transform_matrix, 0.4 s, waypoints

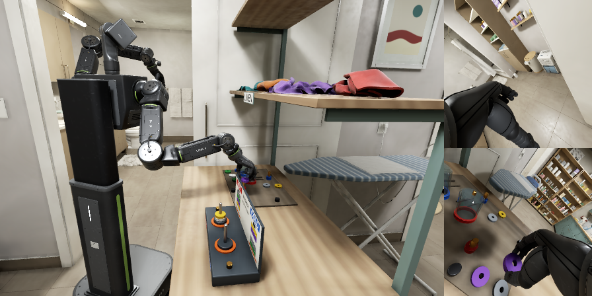R 89 -639 109, 0 -1 -100, 43 -90 1, 29, tips 13 15 104, 20 57 105, 4 57 106, -8 35 48, -18 35 43. L 474 32 492, 0 0 -100, -100 0 0, 81, tips 13 10 103, 18 -89 104, 3 -90 105, -11 -90 102, -24 -88 86. Base. Camera -781 -802 493, 92 29 -27, 31 -95 2
right matrix: 0.905 0.426 -0.003 0.089 0.426 -0.905 -0.011 -0.639 -0.007 0.009 -1.000 0.109; gripper: 0.029; thumb: 0.013 0.015 0.104; index: 0.020 0.057 0.105; middle: 0.004 0.057 0.106; ring: -0.008 0.035 0.048; little: -0.018 0.035 0.043
left matrix: 0.002 -1.000 -0.003 0.474 -1.000 -0.002 0.002 0.032 -0.002 0.003 -1.000 0.492; gripper: 0.081; thumb: 0.013 0.010 0.103; index: 0.018 -0.089 0.104; middle: 0.003 -0.090 0.105; ring: -0.011 -0.090 0.102; little: -0.024 -0.088 0.086
base: 0.000 0.000 0.000

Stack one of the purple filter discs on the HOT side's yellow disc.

right matrix: 0.903 0.430 0.002 -0.004 0.430 -0.903 0.000 -0.570 0.002 0.001 -1.000 0.146; gripper: 0.014; thumb: 0.015 0.038 0.099; index: 0.018 0.047 0.102; middle: 0.005 0.046 0.101; little: -0.018 0.035 0.042
left matrix: 0.002 -1.000 -0.002 0.473 -1.000 -0.002 0.002 0.032 -0.002 0.002 -1.000 0.493
